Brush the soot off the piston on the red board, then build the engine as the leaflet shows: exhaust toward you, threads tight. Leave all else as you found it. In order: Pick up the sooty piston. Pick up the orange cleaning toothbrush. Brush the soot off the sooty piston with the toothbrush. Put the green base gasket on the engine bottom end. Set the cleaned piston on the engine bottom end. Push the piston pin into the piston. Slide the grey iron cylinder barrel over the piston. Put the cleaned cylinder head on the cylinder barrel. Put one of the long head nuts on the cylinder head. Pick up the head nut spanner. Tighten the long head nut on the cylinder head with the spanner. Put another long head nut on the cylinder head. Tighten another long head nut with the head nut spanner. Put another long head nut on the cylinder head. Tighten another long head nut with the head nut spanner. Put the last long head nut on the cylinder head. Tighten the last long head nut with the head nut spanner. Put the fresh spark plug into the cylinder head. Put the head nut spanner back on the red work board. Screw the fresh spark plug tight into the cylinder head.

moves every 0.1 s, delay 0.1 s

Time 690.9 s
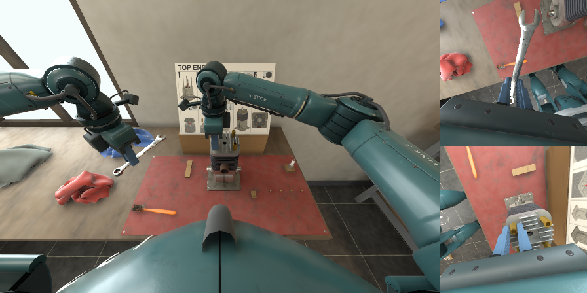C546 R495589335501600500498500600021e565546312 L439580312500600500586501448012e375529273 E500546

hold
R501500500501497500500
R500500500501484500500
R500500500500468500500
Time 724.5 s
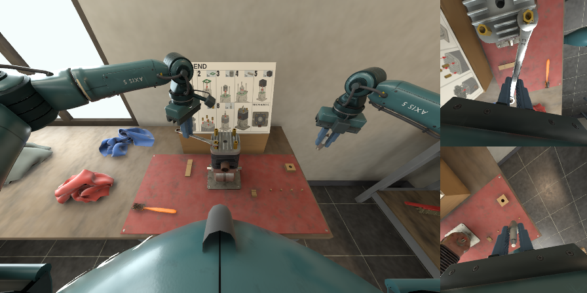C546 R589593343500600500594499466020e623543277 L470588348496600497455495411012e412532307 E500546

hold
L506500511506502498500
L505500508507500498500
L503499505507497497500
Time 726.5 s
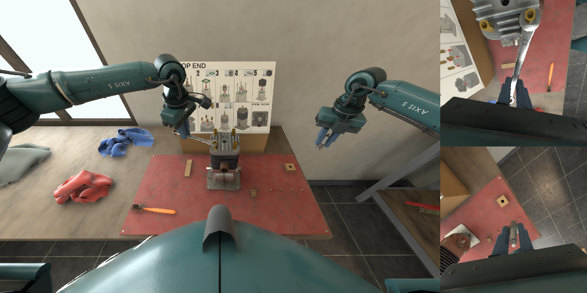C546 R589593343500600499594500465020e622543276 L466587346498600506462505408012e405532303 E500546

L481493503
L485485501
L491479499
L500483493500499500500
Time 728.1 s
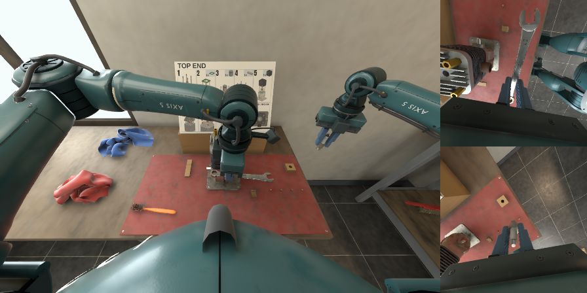C546 R589593343500600499594500465020e623543276 L507590306497600502492502400012e432529311 E500546

L513548490500498499500
L506560496
L501567499
L499567501
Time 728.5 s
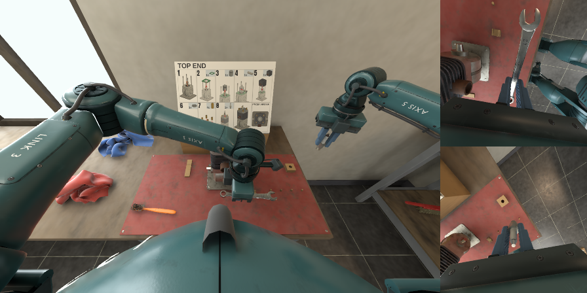C546 R589593343500600499594500466020e623543276 L512612301497600502495502400012e441539312 E500546

L500561501
L500550500
L499539500
L499530501
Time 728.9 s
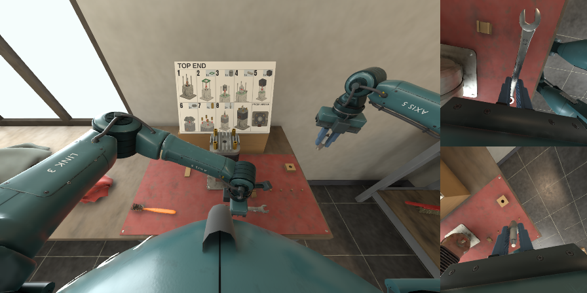C546 R589593342500600499594500465020e623543276 L512636301497600502495502400012e443554311 E500546

L500525501
L500518500
L500512500
L500507500
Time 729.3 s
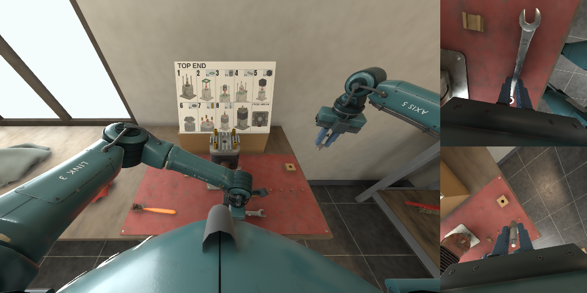C546 R589593342500600499594500465020e623543276 L511646301497600502495502400012e445560309 E500546

L500505501
L500503500
hold
hold
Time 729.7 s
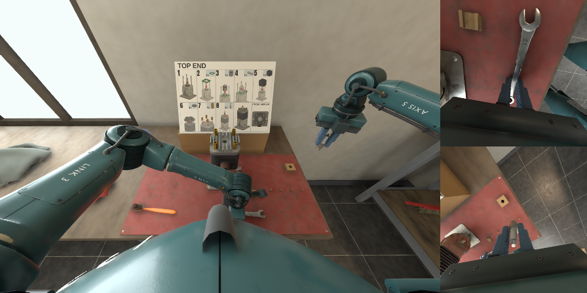C546 R589593343500600499594500465020e623543276 L512648302498600502495502400012e445562309 E500546

L500501500500500500516
hold
hold
hold
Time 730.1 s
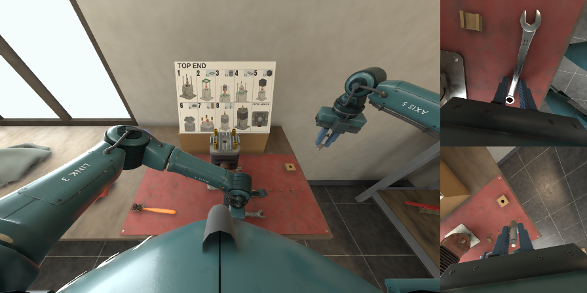C546 R589593342500600499594500465020e623543276 L512648302498600502495502400027e445562309 E500546

hold
hold
hold
hold
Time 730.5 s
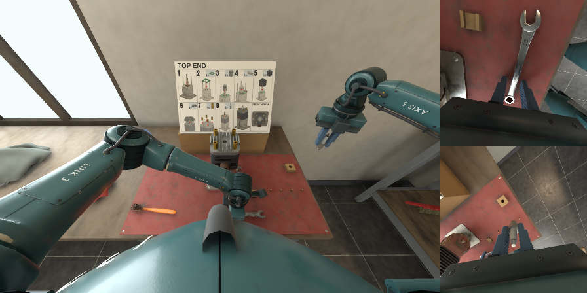C546 R589593342500600499594500465020e623543276 L512648302498600502495502400028e445562309 E500546

R490497500500498500500 L499491497
R479494500500495500500 L498480496500499500500
R463489501500491500500 L496468498500498500500e493479506
R451486502500488500500 L491464497499497500500e488475506
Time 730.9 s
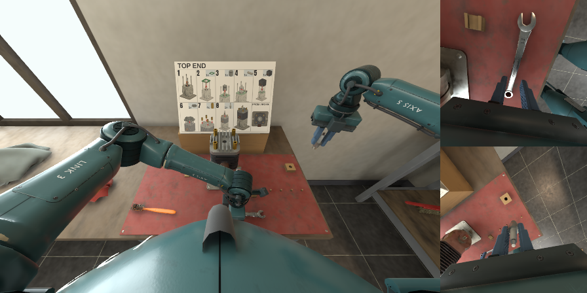C546 R583592343500600499595499470020e622543277 L511642301498600502496502400028e444560309 E500546

R439483502500485500500 L480466497499496500500e476478504
R433481501500484500500 L466472498499494500500e464481501
R429479502500483500500 L451474498499492500500
R429479502500483500500 L442474498500490500500
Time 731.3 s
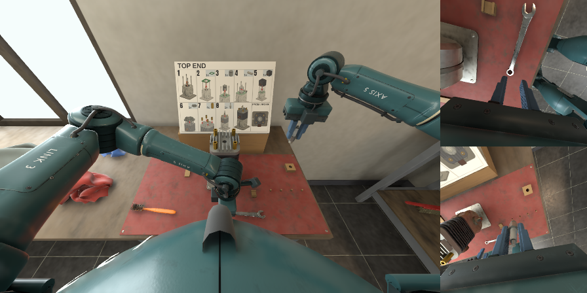C546 R557584343501600500600499491020e612542289 L501629300498600501503501400028e434550311 E500546

R429480501500483501500 L435473498500489500500
R429480501500483501500 L433473498499488500500
R431480501500483500500e448477526 L433472498499488500500
R434481501500484500500e447474521 L432472498500489500500
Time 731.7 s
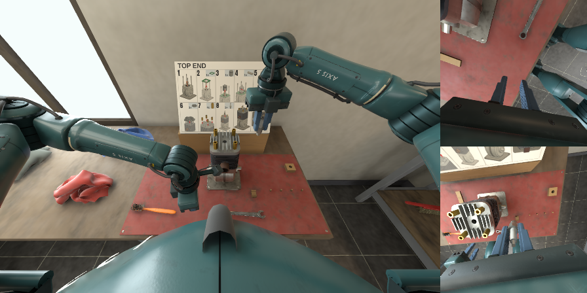C546 R527576343500600499599500517020e593538304 L474617299499600501519501402028e406541304 E500546

R444484501500486500500 L431472498500489500500
R456489501500489501500 L432473497499488500500
R471497501501493501500 L433472498499488500500
R482506501501496501500 L434472499500489500500
